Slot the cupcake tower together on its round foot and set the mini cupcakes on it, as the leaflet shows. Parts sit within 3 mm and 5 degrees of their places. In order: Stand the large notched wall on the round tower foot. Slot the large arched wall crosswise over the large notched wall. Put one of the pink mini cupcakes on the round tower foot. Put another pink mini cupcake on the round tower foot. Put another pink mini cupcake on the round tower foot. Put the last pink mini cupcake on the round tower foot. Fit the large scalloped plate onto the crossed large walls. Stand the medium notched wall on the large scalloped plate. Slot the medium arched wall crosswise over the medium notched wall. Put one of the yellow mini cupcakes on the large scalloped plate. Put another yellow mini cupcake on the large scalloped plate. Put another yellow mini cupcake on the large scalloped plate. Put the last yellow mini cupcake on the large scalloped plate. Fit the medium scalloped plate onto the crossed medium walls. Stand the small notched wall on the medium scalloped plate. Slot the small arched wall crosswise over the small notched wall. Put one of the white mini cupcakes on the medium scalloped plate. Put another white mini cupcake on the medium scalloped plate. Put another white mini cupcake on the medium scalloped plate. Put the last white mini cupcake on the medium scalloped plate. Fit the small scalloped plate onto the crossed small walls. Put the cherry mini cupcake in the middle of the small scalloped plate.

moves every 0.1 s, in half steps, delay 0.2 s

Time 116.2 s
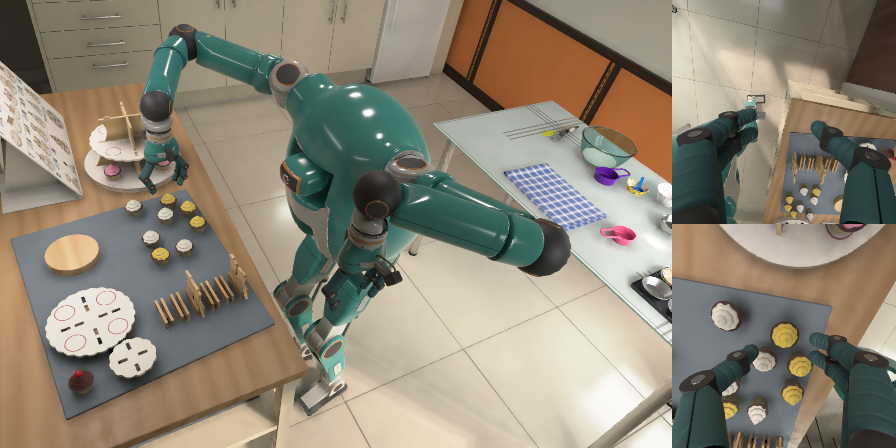C544 R412727510500600501568500573055t500463646i512536647m488536647e413662584 L526677392499600500419500441059t500539645i512462646m488463646e599638394

hold
hold
R500516503
R502532504
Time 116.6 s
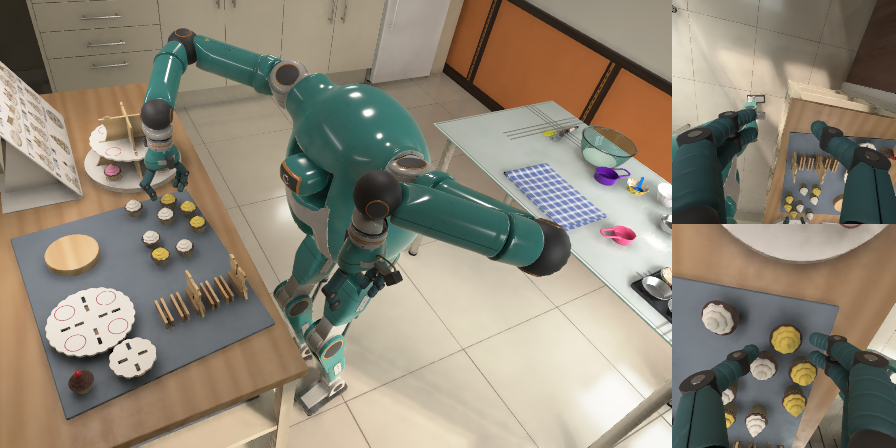C544 R412731510500600500568500573055t500463646i512536647m488536647e413664584 L526677392499600500419500441059t500539645i512462646m488463646e599638394

R502538501
R500534500
R500520500
hold
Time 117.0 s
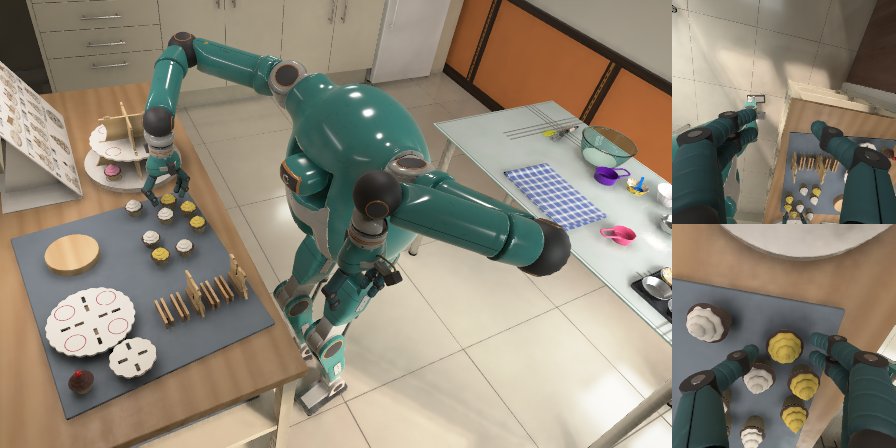C544 R412736510500600500568500573055t500463646i512536647m488536647e413666584 L526677392499600500419500441059t500539645i512462646m488463646e599638394

R500500500
Rt500504500i500496500m500495500
Rt500512500i500488500m500487500
Rt500512500i500488500
Rt500503499i500497499m500497499
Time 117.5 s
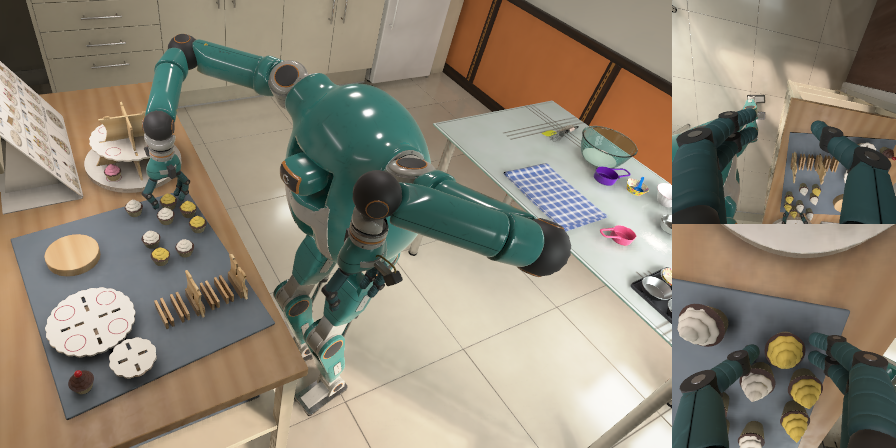C544 R412739510500600500568500573052t500465646i512534647m488534647e413668584 L526677392499600500419500441059t500539645i512462646m488463646e599638394

Rt500502499i500500499m500498499
hold
Rt500504499i500497500m500496499
hold
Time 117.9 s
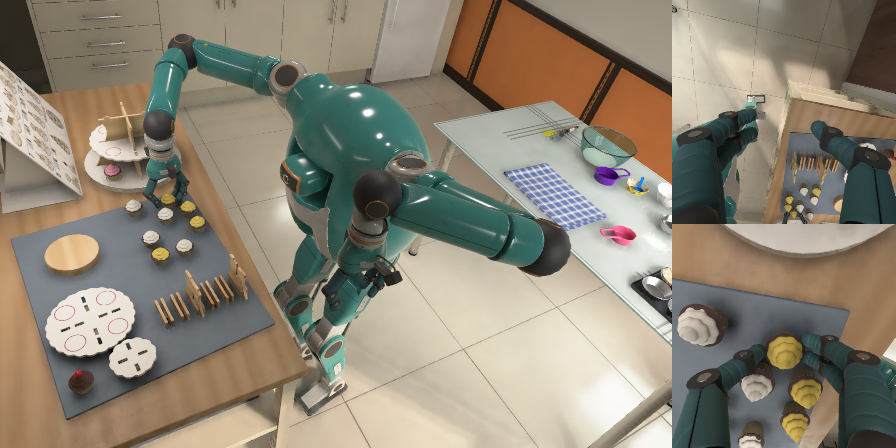C544 R412739510500600500568500573040t500471645i512528646m488528647e413668584 L526677392499600500419500441059t500539645i512462646m488463646e599638394

hold
R500478500
R499454504
R494432513500498500500
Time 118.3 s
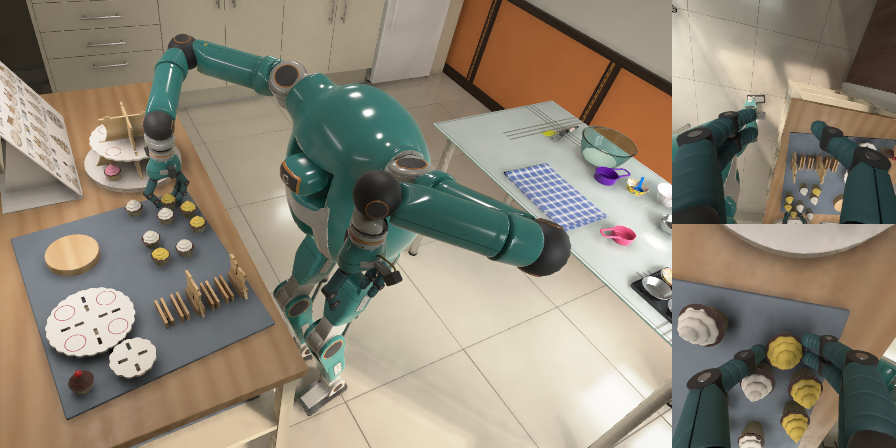C544 R412739510500600500568500573038t500472645i512526646m488527647e413668584 L526677392499600500419500441059t500539645i512462646m488463646e599638394

R487422528500496500500
R478428549500488500500
R469440568500480500500
R465454580501476498500
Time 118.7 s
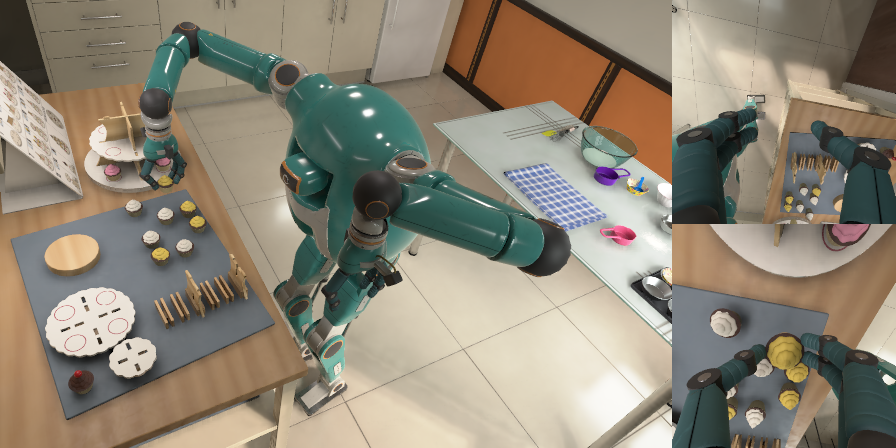C544 R410724514499600500566500575037t500472645i512526646m488527646e415661588 L526677392499600500419500441059t500539645i512462646m488463646e599638394

R462460583501476498500
R462462583500476500500
R462466583500476500500
R464476582500478500500
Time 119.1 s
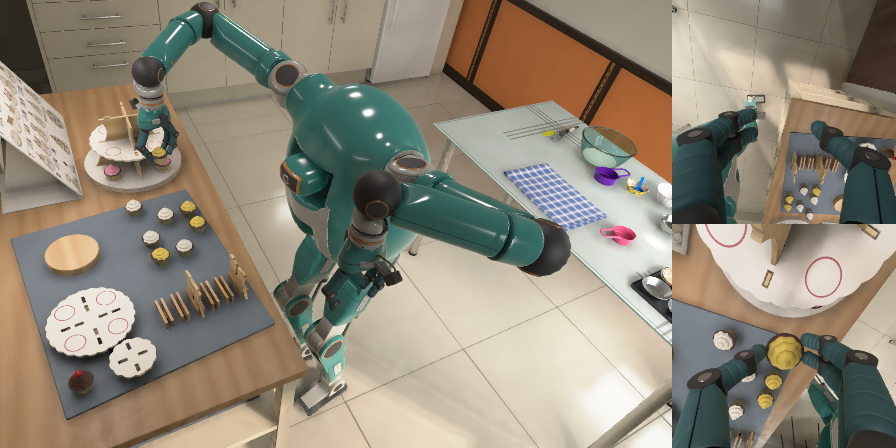C544 R403714531500600500552500585037t500472645i512526646m488527646e424651601 L526677392499600500419500441059t500539645i512462646m488463646e599638394

R468488573500480500500
R479510547500486500500
R491526521
R496522505
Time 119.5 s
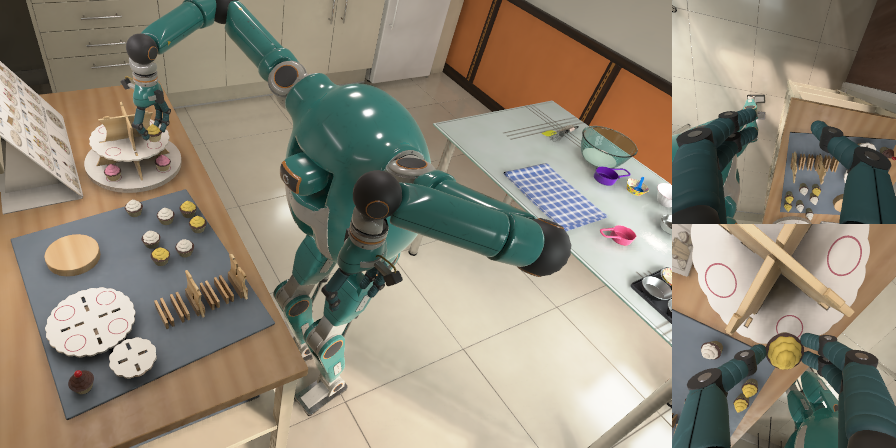C544 R396710547500600499539501592037t500472645i512526646m488527646e435643610 L526677392499600500419500441059t500539645i512462646m488463646e599638394

R499508502502500501500
hold
hold
R498508499
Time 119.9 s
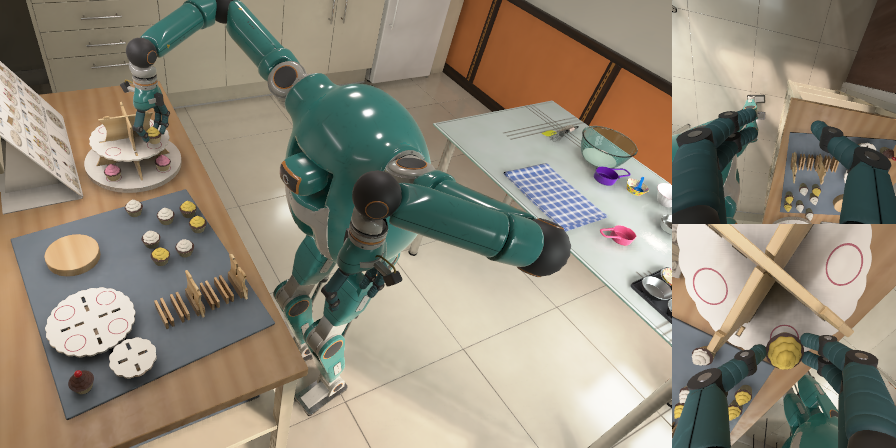C544 R395714549500600500537500593037t500472645i512526646m488527646e436643611 L526677392499600500419500441059t500539645i512462646m488463646e599638394

R500514497
R498518499
R500514500
R500508500
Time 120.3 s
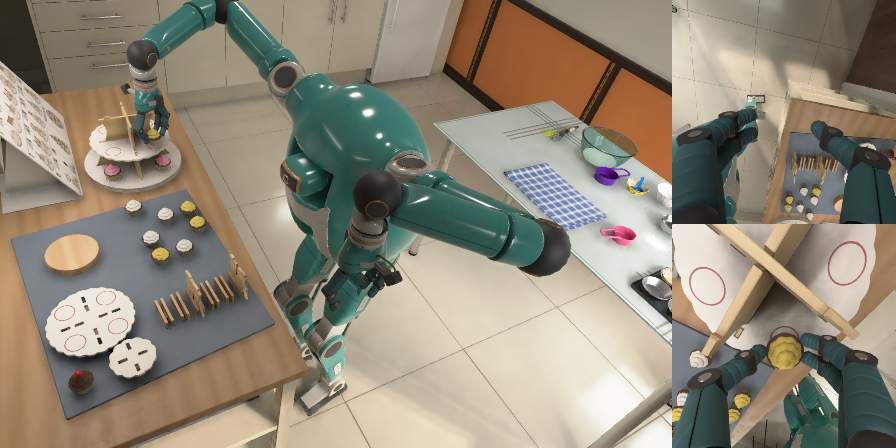C544 R395716549500600500538500593037t500472645i512526646m488527646e435643611 L526677392499600500419500441059t500539645i512462646m488463646e599638394

hold
R500502500
hold
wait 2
Rt500501500m500499500
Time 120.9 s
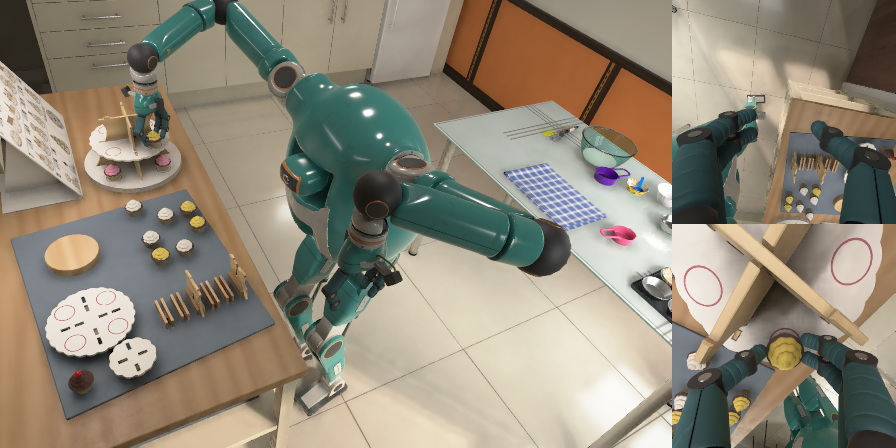C544 R395717549500600500538500593037t500472645i512526646m488527647e435644611 L526677392499600500419500441059t500539645i512462646m488463646e599638394

Rt500499500i500501500m500500501
Rt500498500i500502500m500502500
Rt500497500i500503500m500503500
Rt500496500i500504500m500504499
Rt500495500i500506500m500505500
Rm500505500
Ri500504500
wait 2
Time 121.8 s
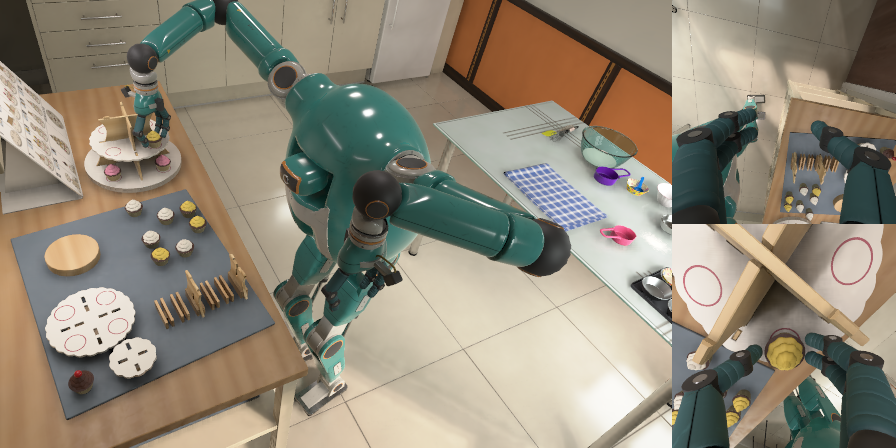C544 R395717549500600500538500593048t500467645i512532646m488532646e435644611 L526677392499600500419500441059t500539645i512462646m488463646e599638394

Rt500499500
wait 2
R500476500
R503452497500502500500t500497500i500502500m500502500
R514444480500508500500
R529456459498516499500
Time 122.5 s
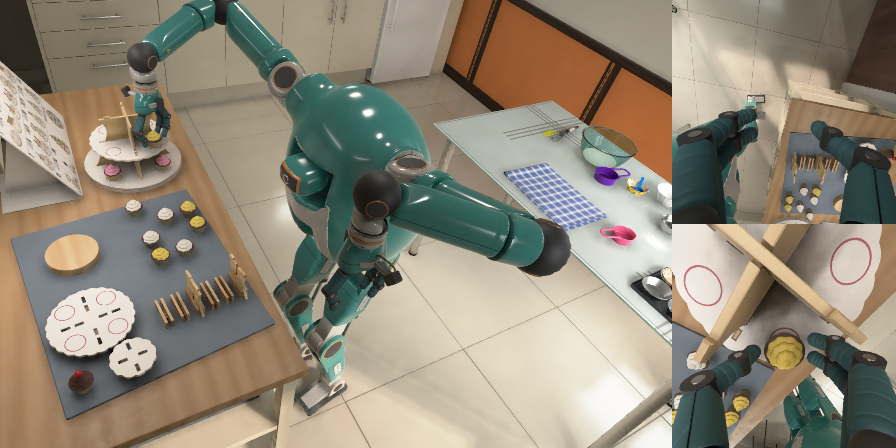C544 R395715549500600500538500593051t500465645i512534646m488534646e435644611 L526677392500600500419500441059t500539645i512462646m488463646e599638394

R544484438498526499500
R555512424500532500500
R559528416500536500500e450530454
R560530415498536499500
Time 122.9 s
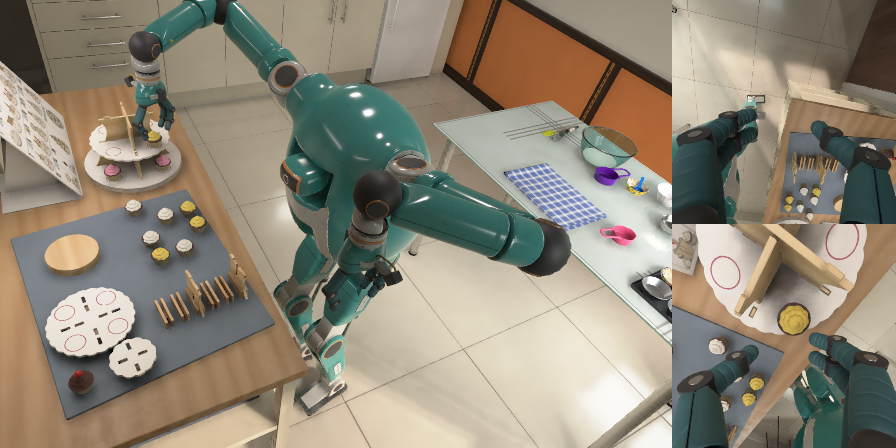C544 R400707541500600499548501588055t500463645i512535646m488535646e433644609 L526677392499600500419500441059t500539645i512462646m488463646e599638394

R560528415498536499500
R562528416500536500500
R560528415500536500500
R560528415498536499500
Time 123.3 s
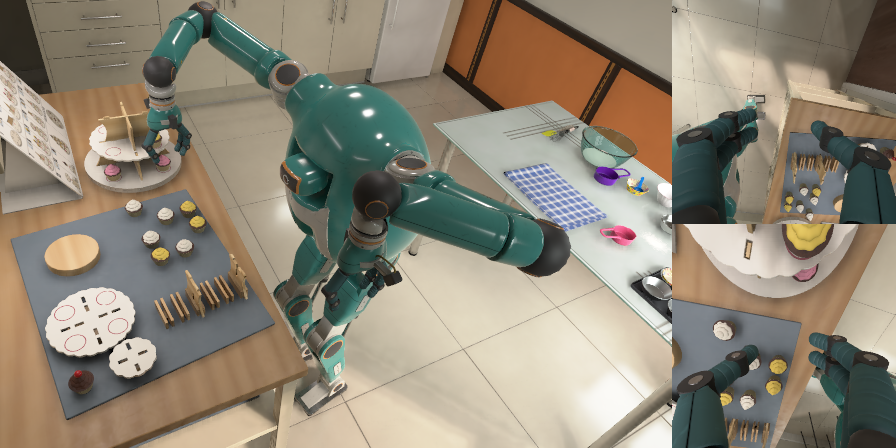C544 R413713523500600500569500572055t500463645i512535646m488535646e421652598 L526677392500600500419500441059t500539645i512462646m488463646e599638394

R559530416498536499500e461534403
R559530419498536499500
R553536427500532500500
R544544440500528500500
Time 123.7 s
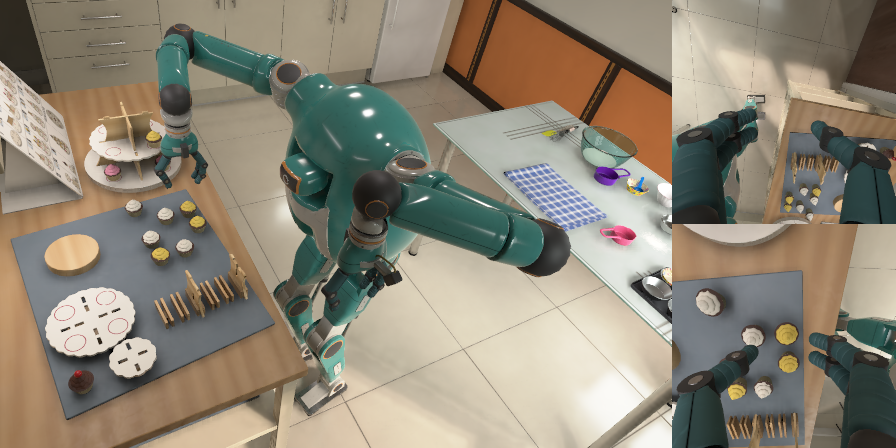C544 R425718507500600500584500555055t500463645i512535646m488535646e411660578 L526677392500600500419500441059t500539645i512462646m488463646e599638394

R526546462498518499500
R511542483
R504526495
hold
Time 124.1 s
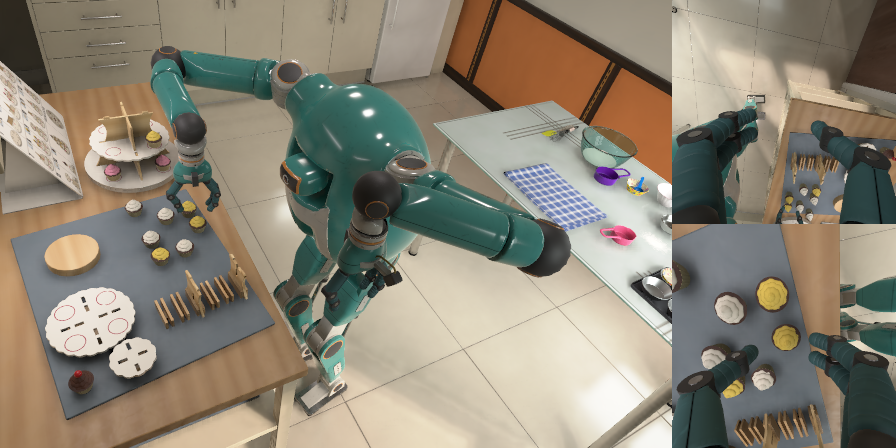C544 R435727492500600500594500534055t500463645i512535646m488535646e407668562 L526677392500600500419500441059t500539645i512462646m488463646e599638394

hold
hold
R502516501
R502534501
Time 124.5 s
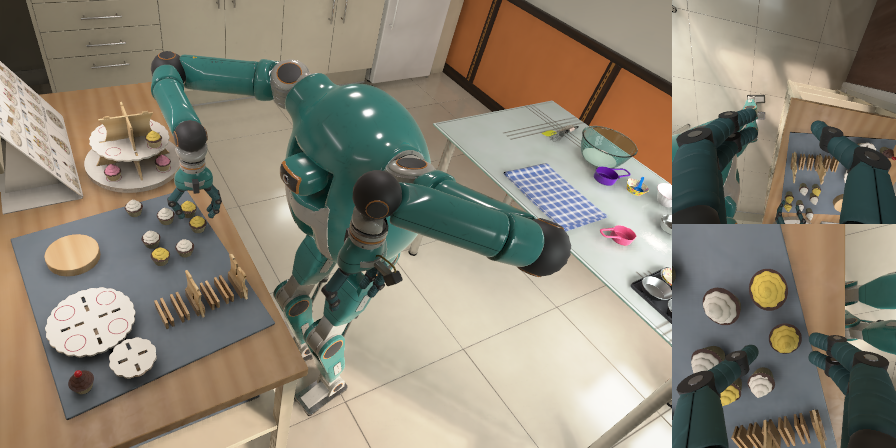C544 R436731491500600500594500534055t500463645i512535646m488535646e407670561 L526677392499600500419500441059t500539645i512462646m488463646e599638394

R502540501
R499534502
R500522500
R500508500
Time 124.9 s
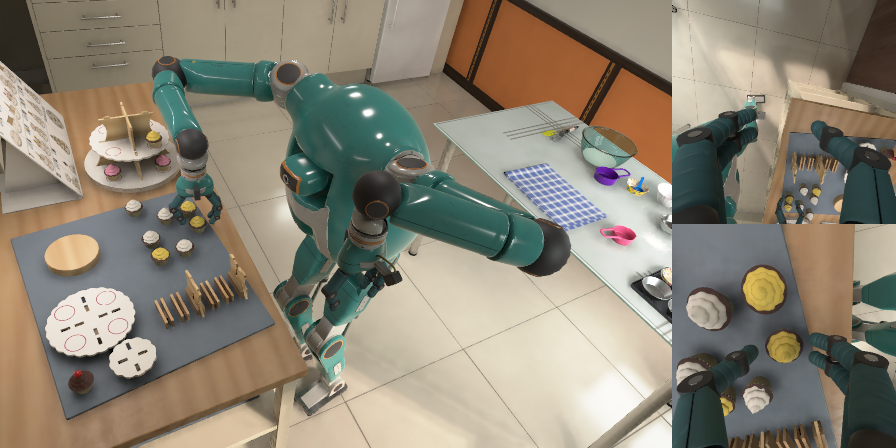C544 R436736491500600500594500534055t500463645i512535646m488535646e408674561 L526677392499600500419500441059t500539645i512462646m488463646e599638394

hold
Rt500504500i500496500m500496500
Rt500512500i500488500m500488500
hold
Rt500501500i500499500m500499500
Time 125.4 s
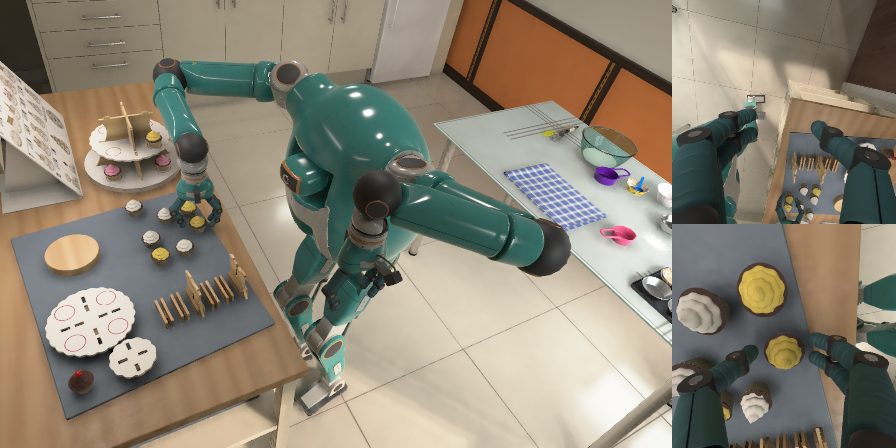C544 R436739491500600500594500534055t500463645i512535646m488535646e408675561 L526677392499600500419500441059t500539645i512462646m488463646e599638394

Rt500501500i500500499m500499500
Rt500503500i500499500m500497500
Ri500497500
Rm500497499
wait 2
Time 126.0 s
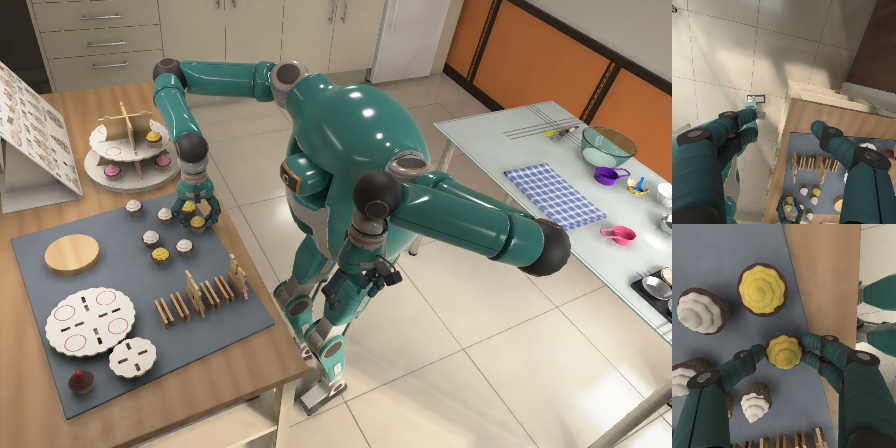C544 R436739491500600499594500534040t500471645i512527646m488528647e408675561 L526677392499600500419500441059t500539645i512462646m488463646e599638394

R499476502
R495448506
R482430524500504500500
R469428550500510500500
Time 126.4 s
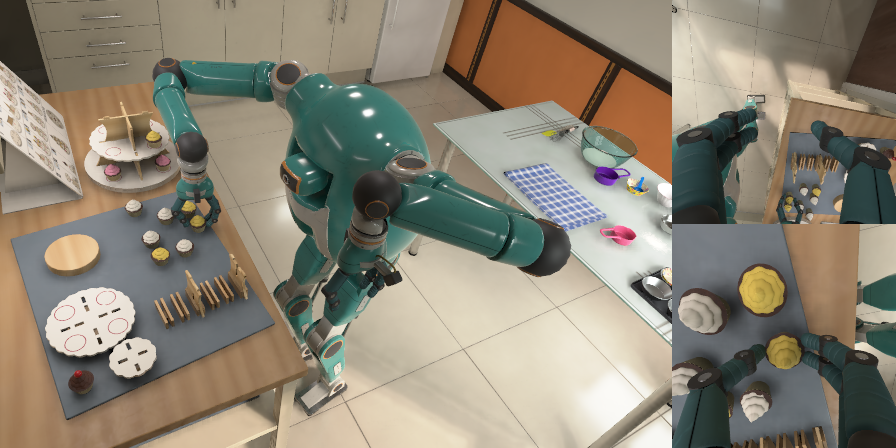C544 R436737492500600500594500534038t500471646i512526646m488527646e408674561 L526677392500600500419500441059t500539645i512462646m488463646e599638394

R455438570500514500500e518440585
R446450580500514500500
R444454583501514498500
R444454586503516500500
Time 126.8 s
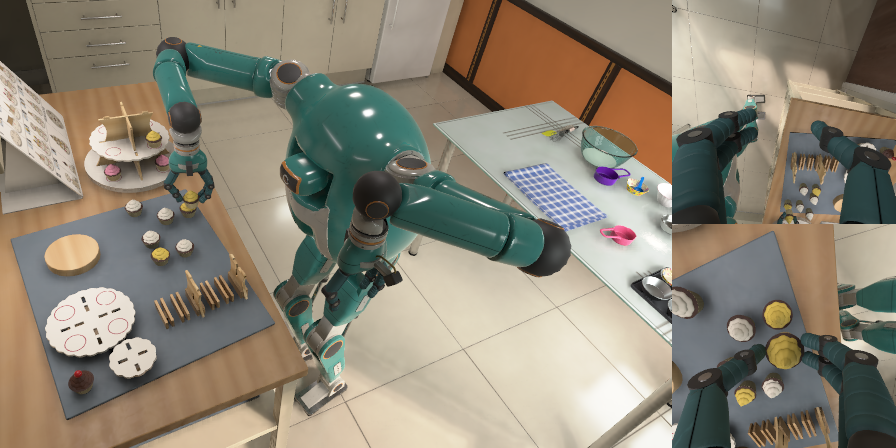C544 R430723501500600499596500528038t500471646i512526646m488527646e410663574 L526677392499600500419500441059t500539645i512462646m488463646e599638394

R443456585502516501500
R444456583500516500500
R444454583500516500500
R444454583502516501500
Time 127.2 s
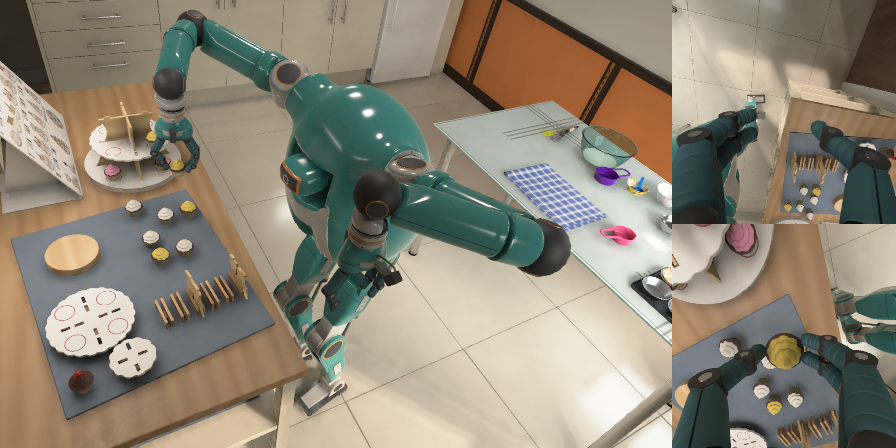C544 R419714517500600500598500518038t500471646i512526646m488527646e419653594 L526677392499600500419500441059t500539645i512462646m488463646e599638394

R444456583502514501500
R444456586501514498500
R444454586501516498500
R443454585502516501500
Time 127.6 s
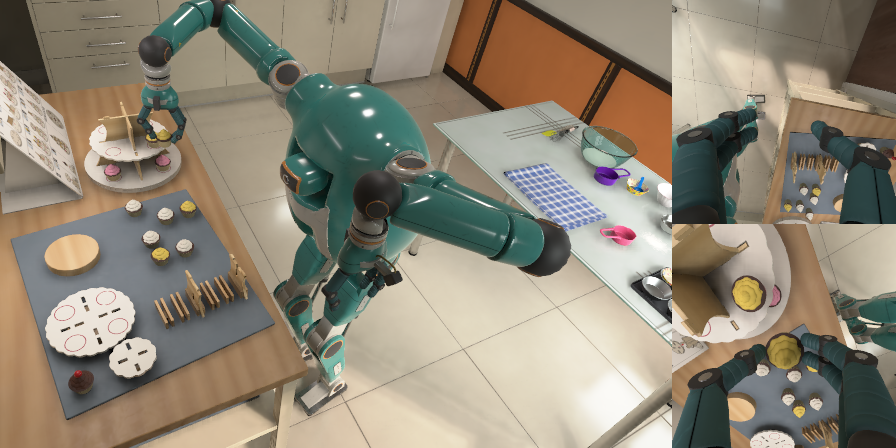C544 R406703537500600500600500505038t500472646i512526646m488527646e432644608 L526677392499600500419500441059t500539645i512462646m488463646e599638394

R443456585502516501500
R444460583502516501500
R445476582502518501500
R448500579502518501500
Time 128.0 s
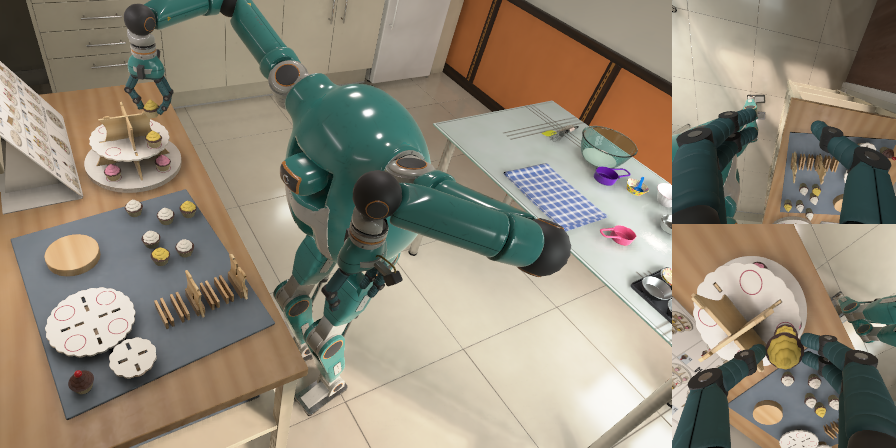C544 R393694555500600500600500494038t500472646i512526646m488527646e441638614 L526677392499600500419500441059t500539645i512462646m488463646e599638394

R461534559
R476560535
R490576515t500503499i500498499m500498500
R496578505
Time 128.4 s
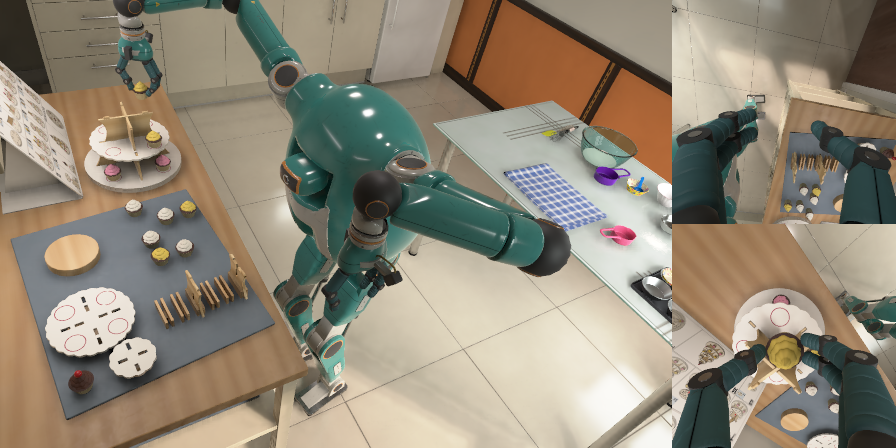C544 R383693571500600500599500483038t500472646i512526646m488527646e444637615 L526677392499600500419500441059t500539645i512462646m488463646e599638394

R500570500
R500558500
R500534500500502500500
hold
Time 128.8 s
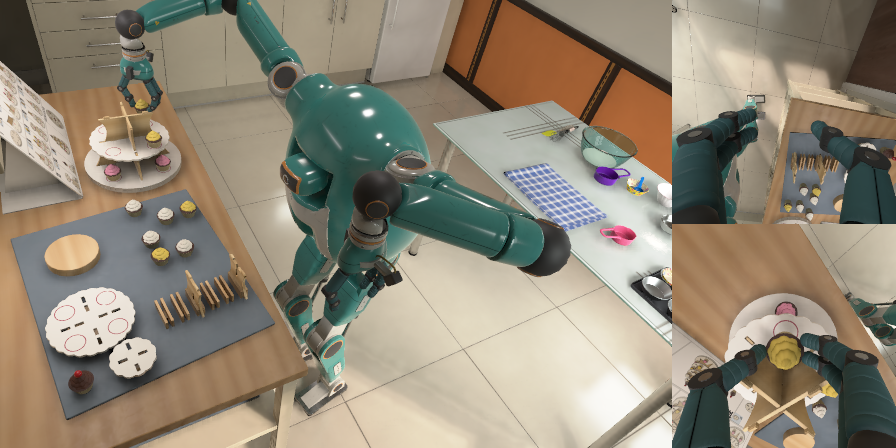C544 R382709573500600500599500483037t500472645i512526646m488527646e443638615 L526677392499600500419500441059t500539645i512462646m488463646e599638394

R500498500500500500500
hold
R500500500
R503508500
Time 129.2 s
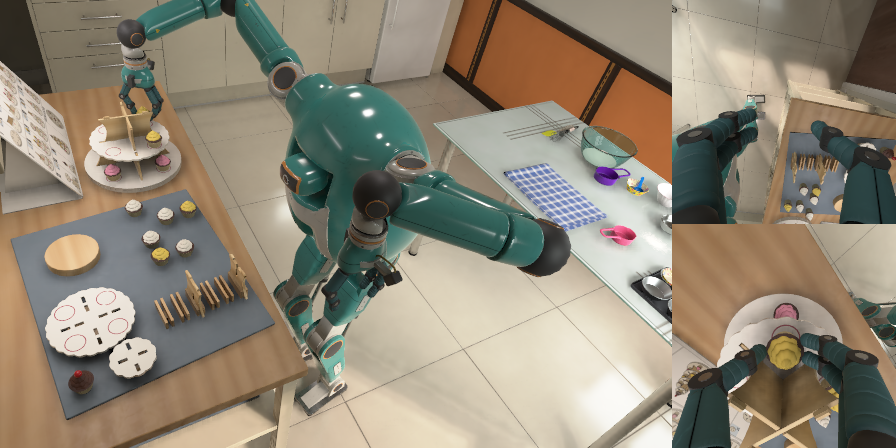C544 R382714573500600500598500482037t500472645i512526646m488527646e442639615 L526677392499600500419500441059t500539645i512462646m488463646e599638394

R504514501
R502514501
R500512500
R500510500
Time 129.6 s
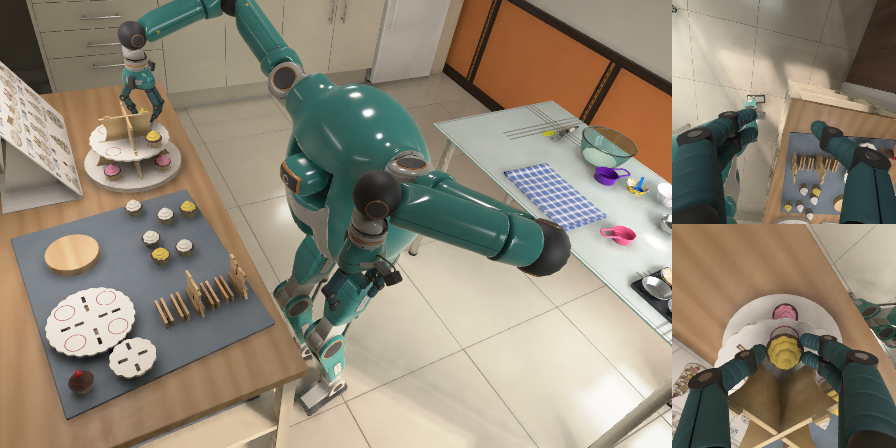C544 R382715573500600500598500482036t500472645i512525646m488527646e442639615 L526677392499600500419500441059t500539645i512462646m488463646e599638394

hold
hold
hold
Rt500501500i500499500m500499500
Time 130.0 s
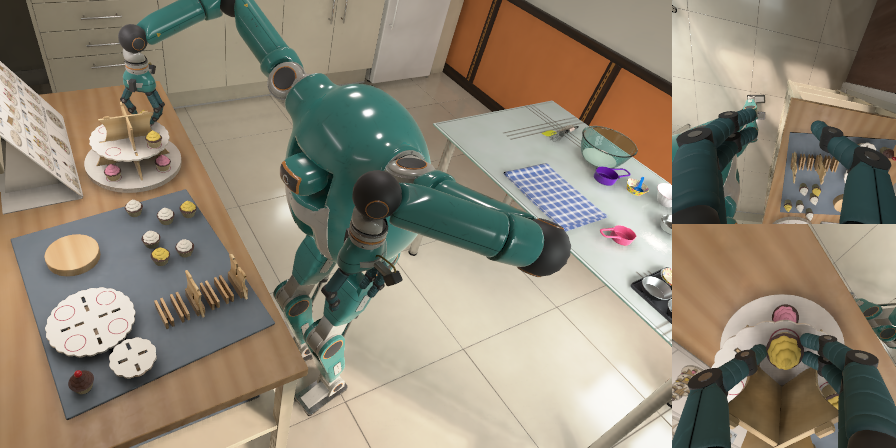C544 R382717574500600500598500482036t500473645i512525646m488527646e442639614 L526677392499600500419500441059t500539645i512462646m488463646e599638394

Rt500501500i500500501m500501500
Rt500498500i500502500m500502500
Rt500497500i500503500m500503500
Rt500496500i500504500m500504500
Rt500495500i500506500m500505500
Rt500496500
Rt500497500i500504500m500503500
hold
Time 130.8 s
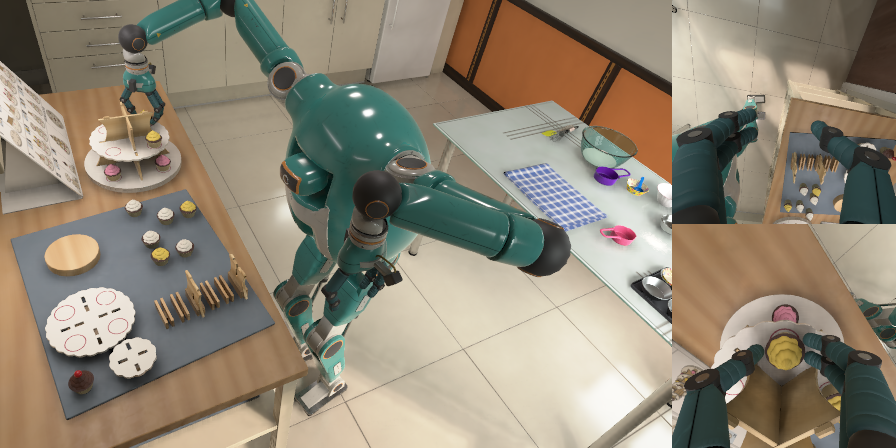C544 R382717574500600500598500482045t500468645i512530646m488531647e442639614 L526677392499600500419500441059t500539645i512462646m488463646e599638394

hold
Rt500499500
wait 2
R500472500
R501442498
R505416494e512494507
